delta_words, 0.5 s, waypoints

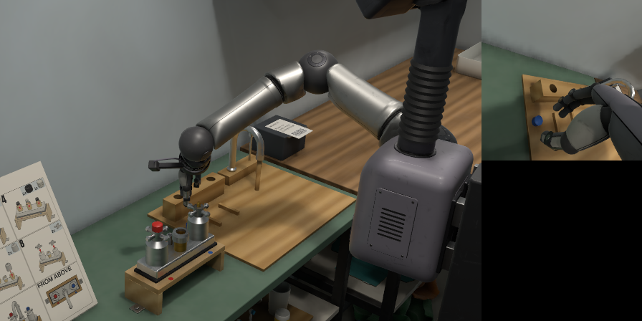R -64 814 1435, 0 100 0, -7 0 100, 31, tips 13 18 105, 20 61 105, 5 61 105, -8 34 55. Base. Camera 928, 3 45 89, 100 -7 0

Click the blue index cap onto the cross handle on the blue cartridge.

R right 13 down 61 away 39 cw 1 close 1t500499500i500500500m500500500r500500500 B500500500
